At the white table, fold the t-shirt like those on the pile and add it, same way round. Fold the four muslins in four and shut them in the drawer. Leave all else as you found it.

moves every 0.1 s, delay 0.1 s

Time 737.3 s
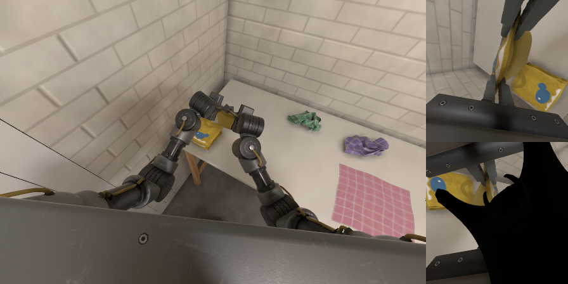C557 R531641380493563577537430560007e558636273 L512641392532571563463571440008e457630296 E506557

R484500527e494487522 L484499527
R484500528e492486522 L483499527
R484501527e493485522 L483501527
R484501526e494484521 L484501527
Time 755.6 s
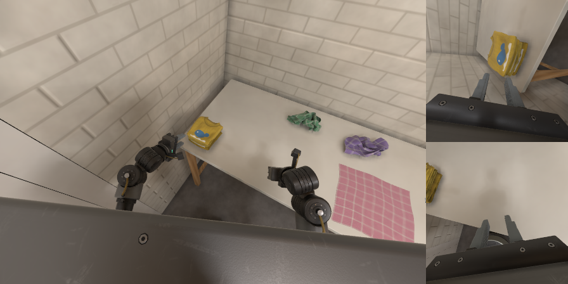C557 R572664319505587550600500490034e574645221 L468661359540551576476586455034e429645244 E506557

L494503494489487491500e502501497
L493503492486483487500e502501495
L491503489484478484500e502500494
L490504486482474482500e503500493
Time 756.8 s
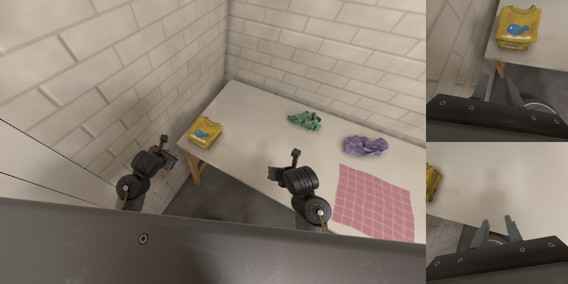C557 R572663319505587550600500490034e574645221 L456664337509581558591517462034e434645235 E506557

R500500500 L496499482490476489500
L496500486493481492500e498499498
L497500490495487494500e506500496
L499500494497493496500
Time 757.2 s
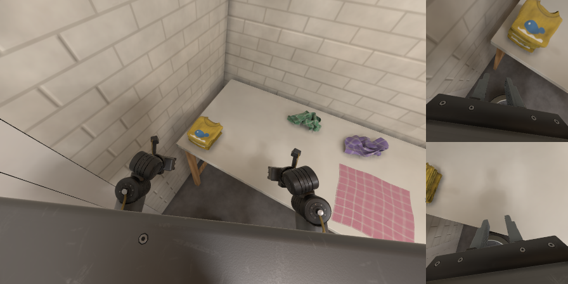C557 R572664319505587550600500490034e574645221 L455664331505586551599502486034e433645235 E506557

hold
hold
L499500500
hold
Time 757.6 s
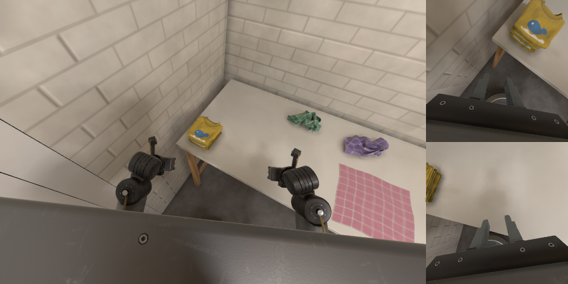C557 R572664319505587550600500490034e574645221 L455664331505587550600500490034e435645234 E506557

hold
B500500498
B500500494
B500500487
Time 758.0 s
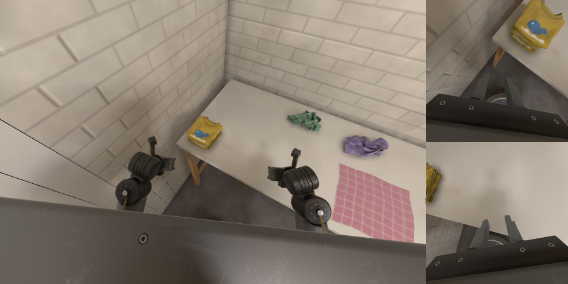C557 R572664319505587550600500490034e574645221 L455664330505587550600500490034e435645234 E506557

B500500479
L501500500 B500500473
R501500499 B500500467
B500500462
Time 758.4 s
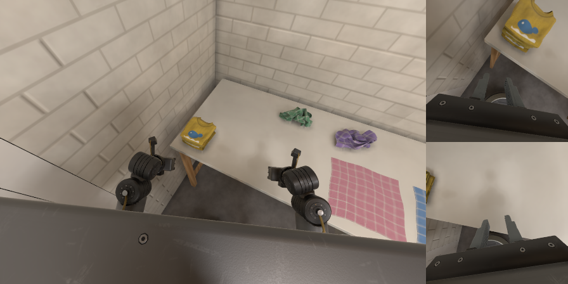C557 R572664319505587550600500490034e574645221 L455664330505587550600500490034e435645234 E506557

B500500456
B500500451
B500500445
R501500500 L501500501 B500500441
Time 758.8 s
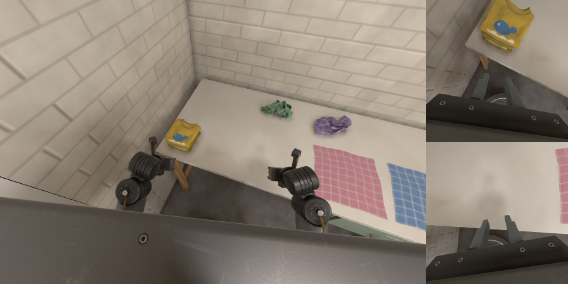C557 R572663319505587550600500490034e574645222 L455664330505587550599500490034e435645232 E506557

B500500436
B500500431
B500500428
B500500425
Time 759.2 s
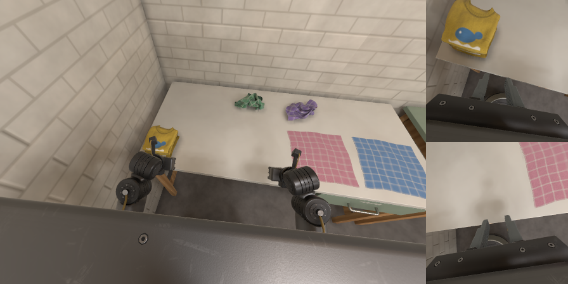C557 R572664319505587550600500490034e574645220 L455664331505587550599500490034e435645234 E506557

B500500423
B500500420
B500500417
B500500416
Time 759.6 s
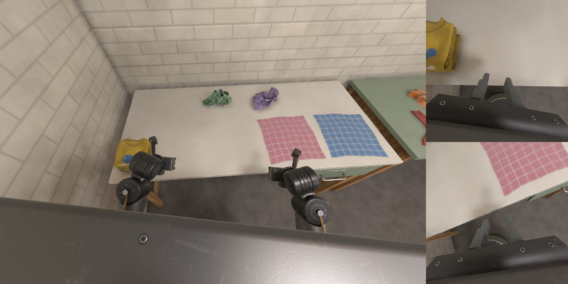C557 R572664319505587550600500490034e574645220 L455664331505587550599500490034e435645234 E506557

B500500415
B500500415
R500500499 B500500415
B500500415
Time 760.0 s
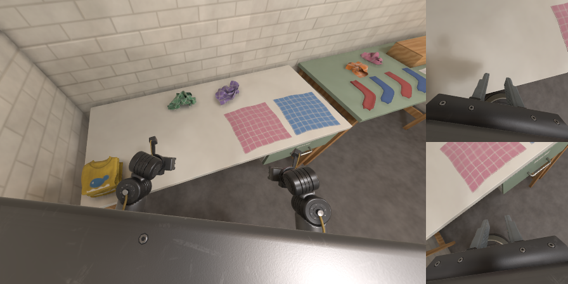C557 R572664319505587550600500490034e573645220 L455664331505587550600500490034e435645234 E506557

B500500415
B500500417
B500500419
B500500422
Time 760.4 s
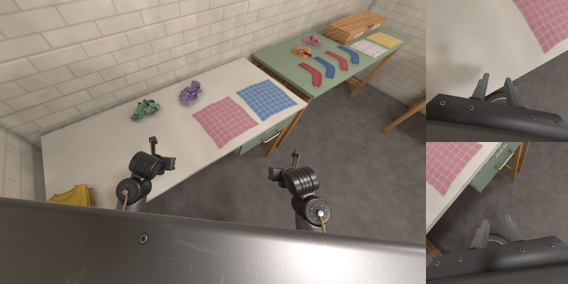C557 R572664319505587550600500490034e573645220 L455664331505587550600500490034e435645234 E506557

B500500424
B500500427
B500500432
B500500435
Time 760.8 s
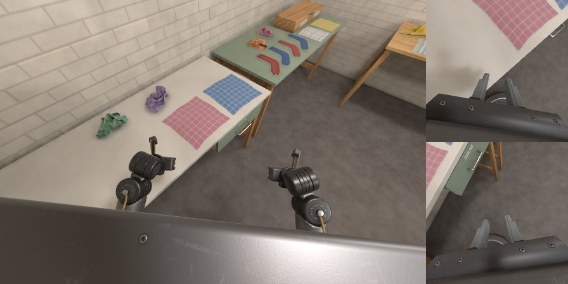C557 R572664319505587550600500490034e574645222 L455664331505587550600500490034e434645232 E506557

B500500440
B500500445
B500500450
B500500455
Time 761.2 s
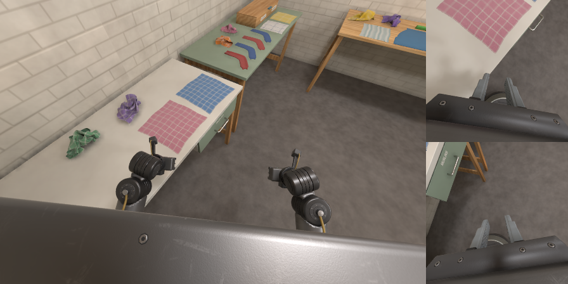C557 R572664319505587550600500490034e573645220 L455664331505587550600500490034e435645234 E506557

R500500501 B500500461
B500500468
L499500499 B500500473
R499499500 B500500479
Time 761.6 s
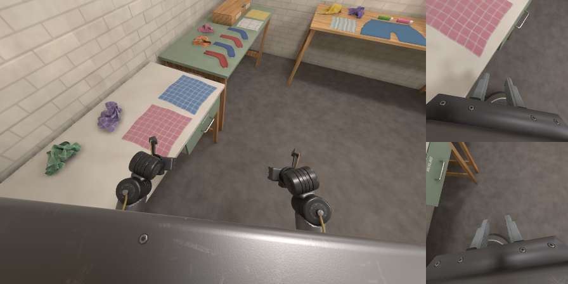C557 R572664319505587550600500490034e574645220 L455664331505587550600500490034e435645234 E506557

B500500486
R499500500 B500500492
L499500500
hold
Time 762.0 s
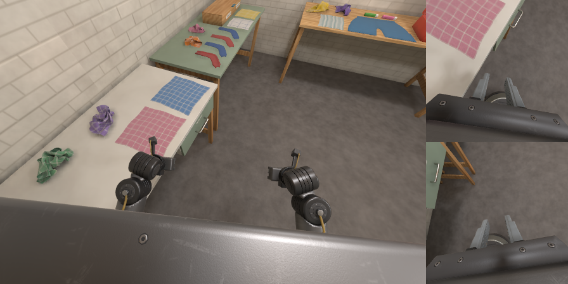C557 R572664319505587550600500490034e574645221 L455664330505587550599500490034e435645234 E506557

hold
hold
B501500500
B506500500
B514500501
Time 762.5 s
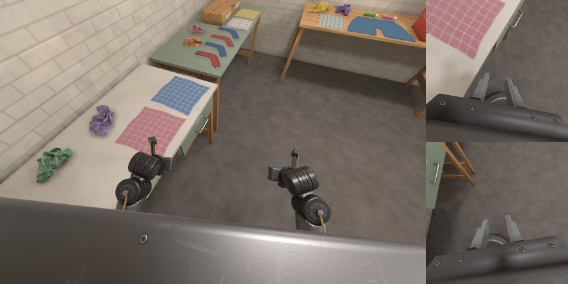C557 R572664319505587550600500490034e574645222 L455664331505587550599500490034e435645234 E506557

B523500501
B531500501
B537500502
B544500503
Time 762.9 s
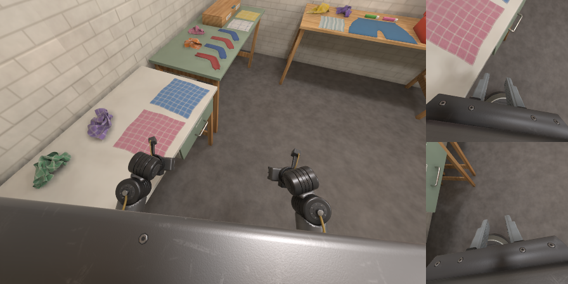C557 R572664319505587550600500490034e575645223 L455664331505587550599500490034e435645236 E506557

B550500503
B555500503
B561500503
B565500504
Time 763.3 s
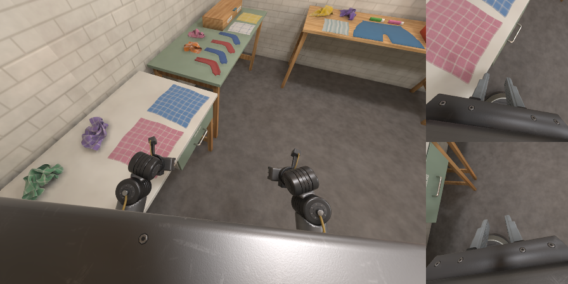C557 R572663319505587550600500490034e574645221 L455663331505587550599500490034e435645234 E506557

B567500504
B569500504
B571500503
B571500504
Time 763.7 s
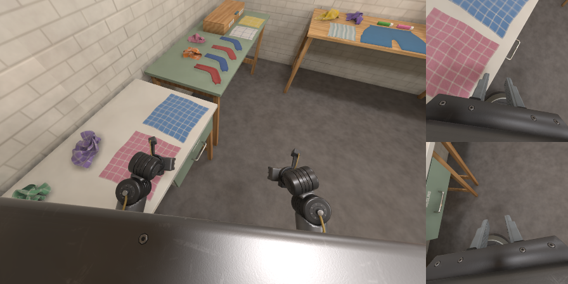C557 R572664319505587550600500490034e575645225 L455664331505587550599500490034e436645237 E506557

B571500504
B570500504
B568500504
B564501504
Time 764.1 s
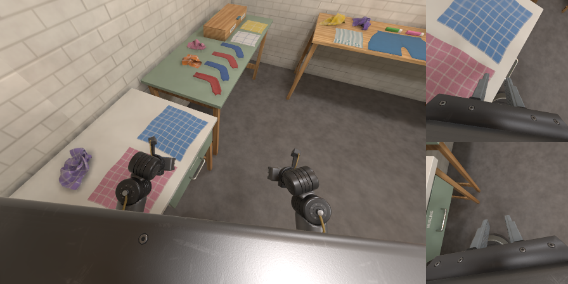C557 R572664319505587550600500490034e575645224 L455664330505587550599500490034e436645237 E506557

B559500503
B555500501
B550500502
B544500503
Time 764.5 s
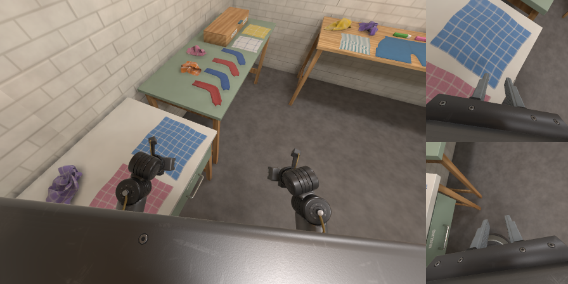C557 R572664319505587549600500490034e574645220 L455664330505587550600500490034e435645233 E506557

B538500502
B530500501
B522500501
B514500501
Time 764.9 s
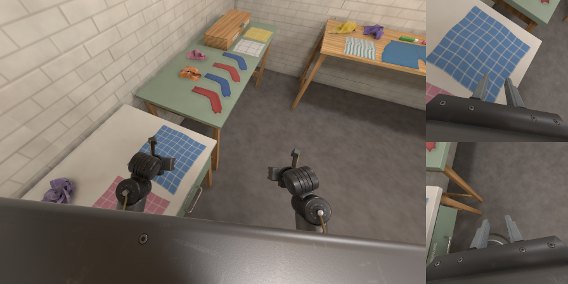C557 R572664318505587549600500490034e574645221 L455664330505587549599500490034e435645233 E506557

B507500500
hold
hold
hold
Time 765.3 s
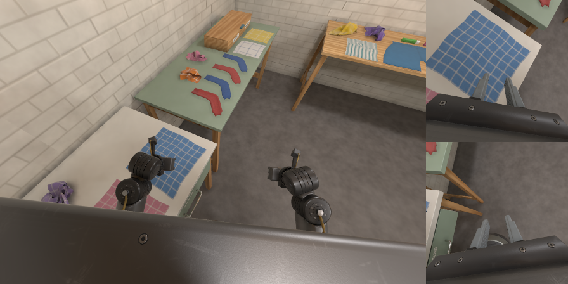C557 R572664319505587550600500490034e574645221 L455664330505587550600500490034e435645233 E506557

hold
hold
B500500501
B500500506
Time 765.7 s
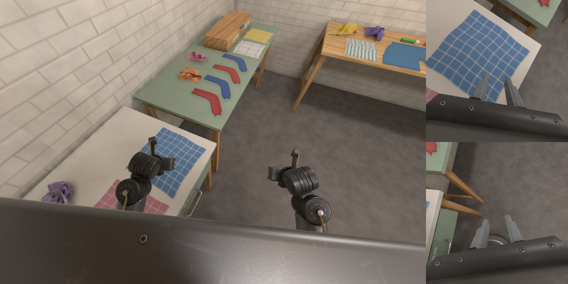C557 R572664319505587550600500490034e574645220 L455664330505587550600500490034e435645233 E506557

B500500515
B500500524
L499500500 B500500532
R499500501 B500500540
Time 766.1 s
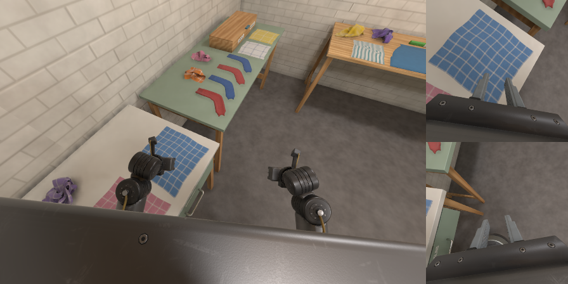C557 R572664319505587550600500490034e574645221 L455664331505587550600500490034e435645234 E506557

B500500547
B500500554
B500500560
R499500500 L499500499 B500500566
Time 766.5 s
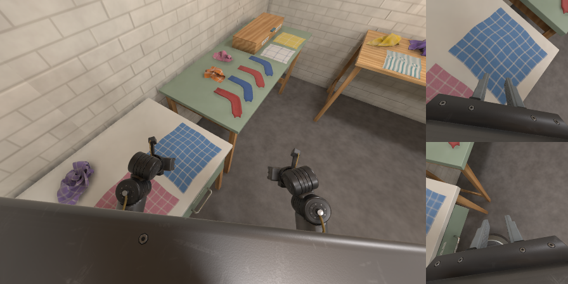C557 R571664319505587550600500490034e574645221 L454664330505587550599500490034e435645233 E506557

B500500570
B500500575
B500500578
B500500580
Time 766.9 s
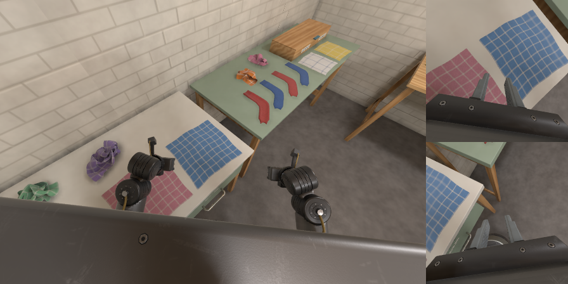C557 R571664319505587550600500490034e575645221 L454664330505587550600500490034e436645233 E506557

B500500583
B500500583
B500500583
B500500582
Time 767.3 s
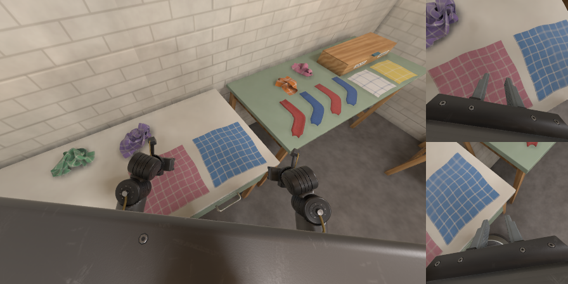C557 R571664319505587550600500490034e575645223 L454664330505587550599500490034e436645231 E506557

B500500580
B500500576
B500500572
B500500568
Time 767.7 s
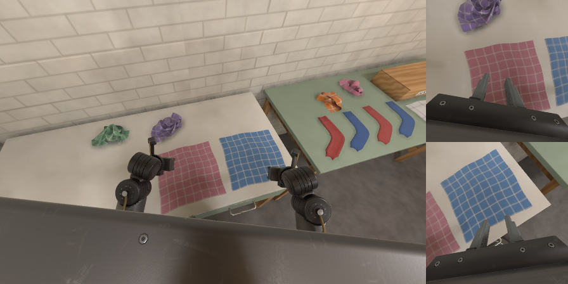C557 R571664319505587550600500490034e575645223 L454664330505587550599500490034e436645231 E506557

B500500563
B500500557
B500500550
B500500543
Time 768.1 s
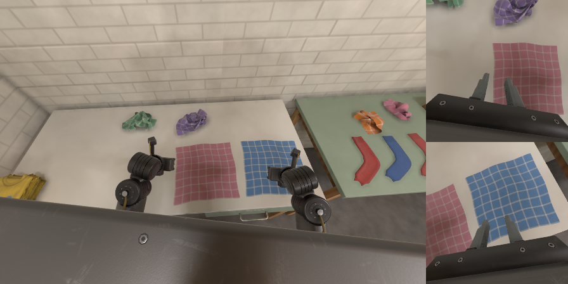C557 R571664319505587550600500490034e575645221 L454664330505587550599500490034e436645233 E506557

L501500501 B500500535
B500500527
R501500500 B500500520
B500500511
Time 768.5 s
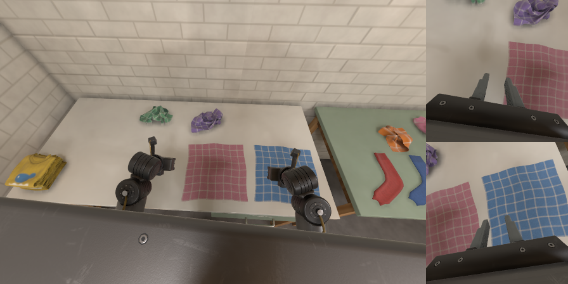C557 R571664319505587550600500490034e575645221 L455664330505587550599500490034e436645233 E506557

R501500499
hold
hold
hold
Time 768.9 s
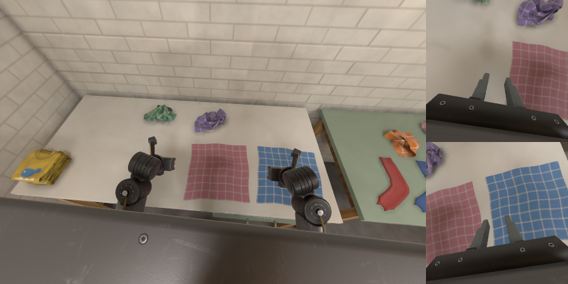C557 R572664319505587550600500490034e574645221 L455664330505587550599500490034e435645233 E506557

L500500500
hold
hold
R498501503499497499500 L501501502500503501500
